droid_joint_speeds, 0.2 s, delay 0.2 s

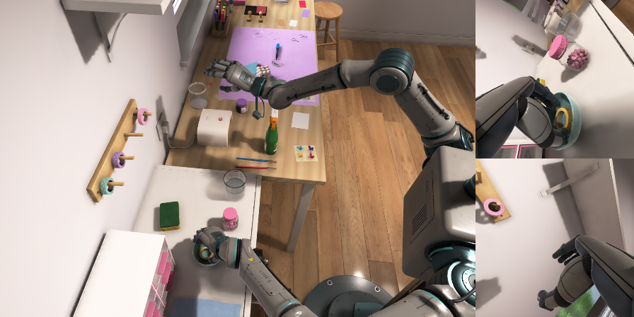R joints 138 -1 -9 86 -18 55 -25, 783 -270 343, 86 -25 -45, 50 24 83, 66, tips 15 7 122, 21 88 123, 4 88 123, -12 89 120, -28 89 104. L joints 96 47 61 90 -105 -26 10, 655 164 35, 33 17 -93, -62 78 -8, 48, tips 14 -14 122, 21 -77 123, 4 -77 123, -12 -77 120, -27 -78 107. Torso joints 785. Camera 423 567 1027, 21 -61 -77, -95 -32 0

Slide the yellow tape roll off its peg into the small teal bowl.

[-0.01, 0.00, 0.00, -0.01, 0.01, -0.01, 0.00, 0.29, 0.000, 0.000, 0.000, 0.000, 0.000, 0.000, 0.000, 0.000, 0.000, 0.000, 0.000, 0.000, 0.000, 0.000, 0.000, 0.34, 0.12, -0.02, 0.20, 0.40, -0.24, -0.14, 0.48, 0.000, -0.034, -0.001, 0.000, 0.024, 0.000, 0.000, 0.020, 0.000, 0.000, 0.007, 0.005, -0.006, -0.016, 0.000, 0.000]
